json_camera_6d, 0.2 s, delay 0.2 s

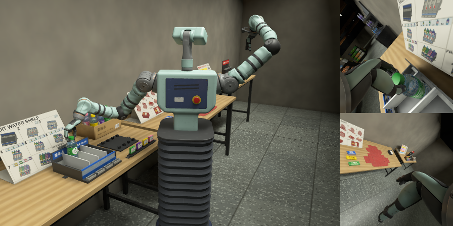R 531 -432 1871, 0 95 30, 7 -30 95, 81, tips 13 -10 103, 18 89 104, 3 90 105. L -549 146 1538, -2 96 28, 52 -23 82, 21, tips 13 -20 105, 18 -55 106, 4 -52 106. Base. Camera 759, 0 -95 -30
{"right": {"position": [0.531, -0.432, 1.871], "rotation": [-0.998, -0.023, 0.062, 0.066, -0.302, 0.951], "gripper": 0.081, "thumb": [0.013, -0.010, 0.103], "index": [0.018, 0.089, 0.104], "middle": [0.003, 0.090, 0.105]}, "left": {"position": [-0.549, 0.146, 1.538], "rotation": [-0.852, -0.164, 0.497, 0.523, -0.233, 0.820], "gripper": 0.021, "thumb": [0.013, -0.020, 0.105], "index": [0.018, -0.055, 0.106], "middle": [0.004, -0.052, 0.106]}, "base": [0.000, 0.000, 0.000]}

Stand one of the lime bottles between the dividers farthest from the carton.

{"right": {"position": [0.531, -0.432, 1.871], "rotation": [-0.998, -0.024, 0.062, 0.066, -0.301, 0.951], "gripper": 0.081, "thumb": [0.013, -0.010, 0.103], "index": [0.018, 0.089, 0.104], "middle": [0.003, 0.090, 0.105]}, "left": {"position": [-0.550, 0.142, 1.537], "rotation": [-0.852, -0.164, 0.497, 0.523, -0.233, 0.820], "gripper": 0.027, "thumb": [0.013, -0.017, 0.105], "index": [0.018, -0.057, 0.106], "middle": [0.004, -0.056, 0.106]}, "base": [0.000, 0.000, 0.000]}
